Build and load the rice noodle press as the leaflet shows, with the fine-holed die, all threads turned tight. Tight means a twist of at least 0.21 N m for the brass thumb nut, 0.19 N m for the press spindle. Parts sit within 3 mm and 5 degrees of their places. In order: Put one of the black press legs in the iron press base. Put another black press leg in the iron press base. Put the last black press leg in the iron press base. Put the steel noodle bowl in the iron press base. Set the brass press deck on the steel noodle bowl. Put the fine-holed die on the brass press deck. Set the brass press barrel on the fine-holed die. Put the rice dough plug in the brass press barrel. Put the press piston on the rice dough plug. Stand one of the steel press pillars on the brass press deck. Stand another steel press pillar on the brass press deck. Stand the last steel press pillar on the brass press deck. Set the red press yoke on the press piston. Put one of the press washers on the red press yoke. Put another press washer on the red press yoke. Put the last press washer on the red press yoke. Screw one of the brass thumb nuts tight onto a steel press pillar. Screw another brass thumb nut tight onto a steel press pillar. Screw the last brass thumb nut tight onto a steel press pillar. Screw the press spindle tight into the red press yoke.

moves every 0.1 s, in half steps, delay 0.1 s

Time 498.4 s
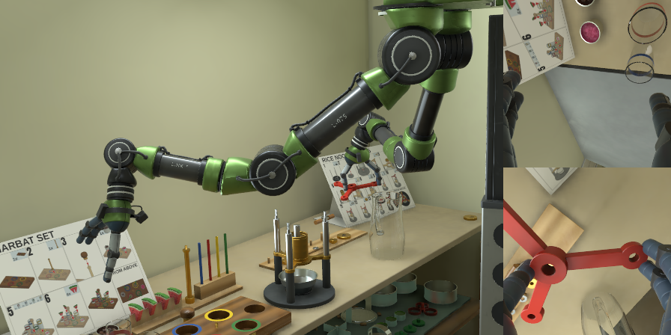C511 R590635822516598514599483502105t500440645i512563647m488561647e619595733 L404617594451587507551535421126t500575645i512426647m488426647e508572595

R375424387505486493500
R383432374503488494500
R394440362503490496500
R400450351501492496500
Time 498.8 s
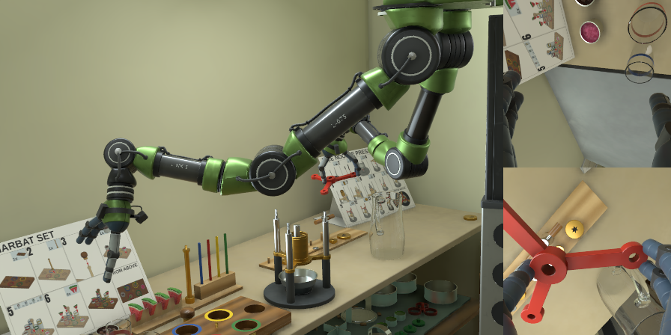C511 R569623804519596518597479509105t500440645i512563647m488561647e612598725 L404617594451587507551535421126t500575645i512426647m488426647e508572595

R411458344500492498500
R421466337
R430472332498496502500
R438478329
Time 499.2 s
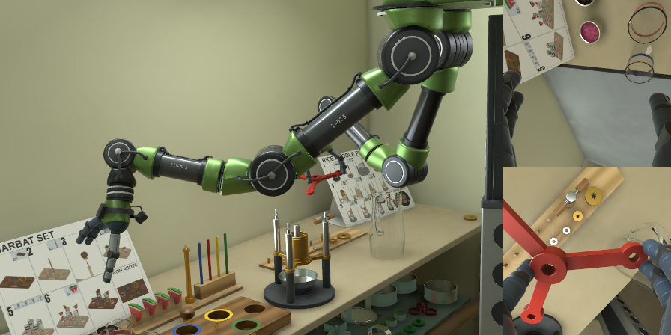C511 R554617779520596520596477513105t500440645i512563647m488561647e608601714 L404617594451587507551535421126t500575645i512426647m488426647e508572595

R443484326495498505500
R449490323493498507500
R455494322491498509500
R459498322489498511500
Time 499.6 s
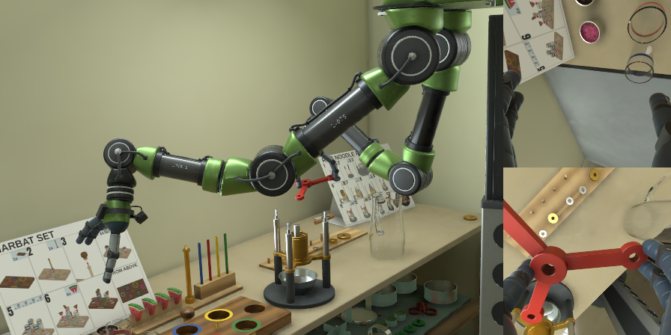C511 R544614750518597518597479514105t500440645i512563647m488561647e610604702 L404618594452587507551535421126t500575645i512426647m488426647e508572595

R465500321488500514500
R467502321486500516500
R473504322484500516500
R476504328482498518500
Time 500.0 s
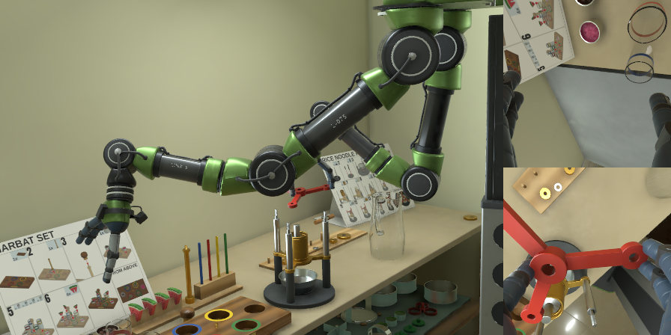C511 R538614721511598513598487516105t500440645i512563647m488561647e615606693 L404618594452587507551535421126t500575645i512426647m488426647e508572595

R480504345480498517500
R485506369482498516500
R490512407483498512500
R494516440
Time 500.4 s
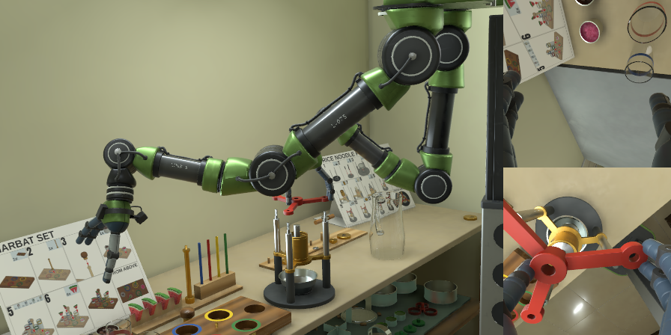C511 R534616696503600504598496518105t500440645i512563647m488561647e621607689 L404618594452587507551535421126t500575645i512426647m488426647e508572595

R498512470
R500506488496500502500
hold
hold
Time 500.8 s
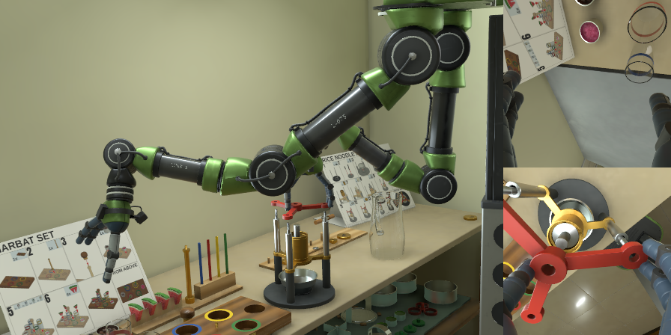C511 R533618690501600501598499518105t500440645i512563647m488561647e624607688 L404618594452587507551535421126t500575645i512426647m488426647e508572595

hold
Ri500473501
hold
R504498501
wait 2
R502500502
R502502504
